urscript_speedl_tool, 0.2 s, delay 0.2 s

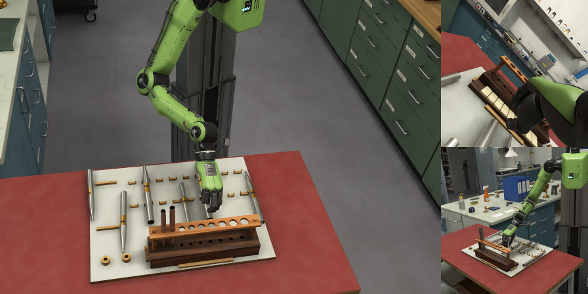R 41 1162 977, -10 97 -24, 32 -20 -93, 24, tips 15 27 124, 23 66 126, 7 66 126, -10 40 66. Base. Camera 2167, 4 68 73, 100 -6 0

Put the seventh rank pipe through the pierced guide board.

speedl(in_tool([-0.033, -0.037, 0.010, 0.22, 0.16, 0.66]), a=5)
rq_move(190)
set_thumb([0.000, 0.000, 0.000])
set_index([0.000, 0.000, 0.000])
set_middle([0.000, 0.000, 0.000])
set_ring([0.000, 0.000, 0.000])
set_base([0.000, 0.000, 0.00])
